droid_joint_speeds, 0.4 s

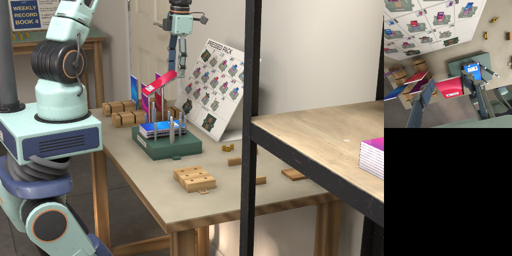R joints -25 28 -2 90 4 65 30, 489 217 221, -7 2 -100, -13 -99 -1, 78. Torso joints 361. Camera -421 -1491 662, 47 82 -32, 87 -49 0

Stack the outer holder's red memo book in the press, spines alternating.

[0.44, 0.33, 0.01, -0.13, 0.19, 0.48, -0.50, 0.48, 0.000]
